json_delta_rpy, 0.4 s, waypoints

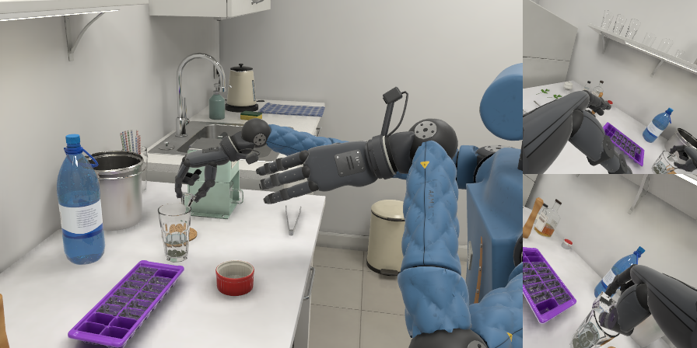R 807 -104 192, 33 13 -93, 89 29 36, 13, tips 17 26 123, 25 67 125, 6 44 75, -13 40 67. L 504 227 384, 61 -62 -49, -73 -69 -3, 96, tips 17 13 122, 29 -106 124, 6 -107 125, -18 -107 121. Camera 401 1043 670, 18 -93 -33, -98 -20 1

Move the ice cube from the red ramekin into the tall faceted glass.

{"right": {"position": {"x": 34.1, "y": -20.5, "z": -1.7}, "rotation": {"roll": 1.7, "pitch": -3.4, "yaw": -11.6}, "grip": 0.13, "thumb": {"thumb_x": 0.0, "thumb_y": 0.0, "thumb_z": 1.0}, "index": {"index_x": 0.0, "index_y": -0.7, "index_z": -0.1}, "middle": {"middle_x": 0.0, "middle_y": 0.3, "middle_z": -0.3}, "ring": {"ring_x": 0.0, "ring_y": 0.0, "ring_z": 0.1}}, "left": {"rotation": {"roll": 0.0, "pitch": -0.1, "yaw": 0.0}}}
